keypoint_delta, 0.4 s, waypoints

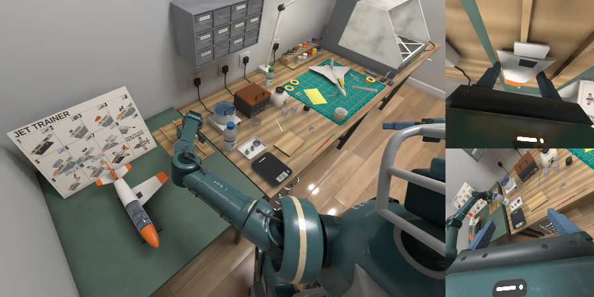R 561 473 480, -64 53 55, 76 43 48, 110. L -162 776 708, -27 86 42, -85 -1 -52, 75. Base. Camera 1582, 2 78 62, 100 -2 0

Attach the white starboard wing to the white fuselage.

L500487498510500506485500494
